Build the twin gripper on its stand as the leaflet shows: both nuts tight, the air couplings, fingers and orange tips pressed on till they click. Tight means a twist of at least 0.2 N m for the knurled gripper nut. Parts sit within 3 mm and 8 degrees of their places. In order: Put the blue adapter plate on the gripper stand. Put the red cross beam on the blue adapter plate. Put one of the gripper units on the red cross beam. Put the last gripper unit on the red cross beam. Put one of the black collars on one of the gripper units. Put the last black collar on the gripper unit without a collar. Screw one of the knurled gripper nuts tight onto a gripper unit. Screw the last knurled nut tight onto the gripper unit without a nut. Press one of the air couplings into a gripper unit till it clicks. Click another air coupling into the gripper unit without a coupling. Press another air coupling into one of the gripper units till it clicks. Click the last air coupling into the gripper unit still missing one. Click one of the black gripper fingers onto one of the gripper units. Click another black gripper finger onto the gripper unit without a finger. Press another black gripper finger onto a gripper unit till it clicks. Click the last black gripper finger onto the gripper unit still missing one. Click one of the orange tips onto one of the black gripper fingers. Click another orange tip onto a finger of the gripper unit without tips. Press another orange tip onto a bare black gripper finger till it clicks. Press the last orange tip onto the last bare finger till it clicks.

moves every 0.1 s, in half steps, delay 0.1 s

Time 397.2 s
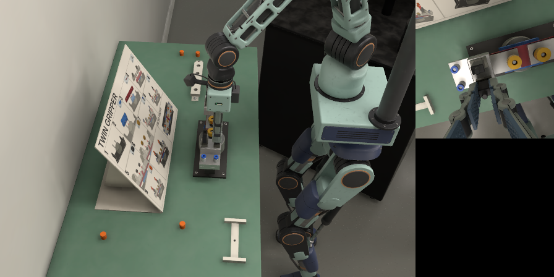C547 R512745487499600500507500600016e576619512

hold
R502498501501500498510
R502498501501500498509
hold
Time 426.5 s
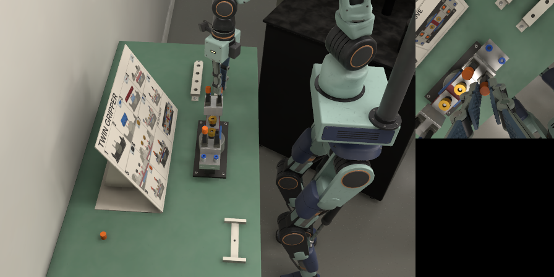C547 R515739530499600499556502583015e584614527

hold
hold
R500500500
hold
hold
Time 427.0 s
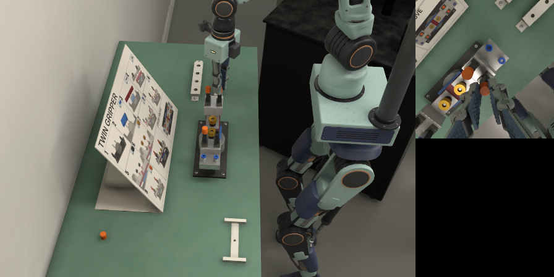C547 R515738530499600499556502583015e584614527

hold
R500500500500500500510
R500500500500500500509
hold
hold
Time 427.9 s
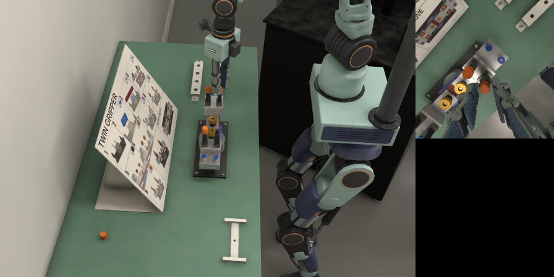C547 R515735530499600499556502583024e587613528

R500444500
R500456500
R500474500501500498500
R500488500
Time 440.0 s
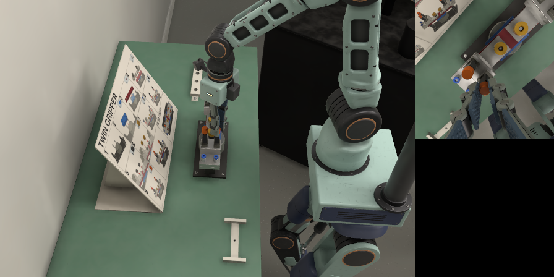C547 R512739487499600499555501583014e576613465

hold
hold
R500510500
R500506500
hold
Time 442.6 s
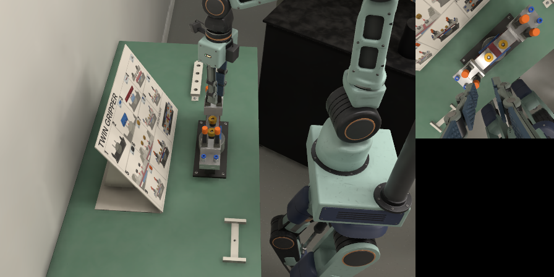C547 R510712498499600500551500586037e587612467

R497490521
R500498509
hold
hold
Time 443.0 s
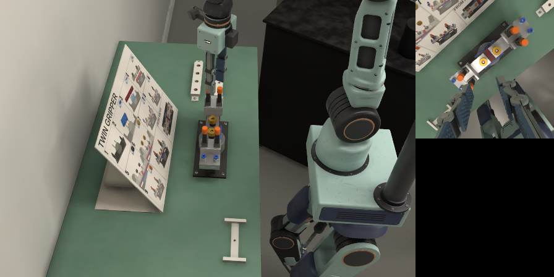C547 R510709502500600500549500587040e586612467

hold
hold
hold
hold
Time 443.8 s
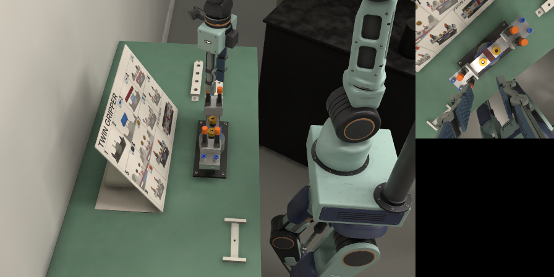C547 R510709501500600501549499587040e586612467

done
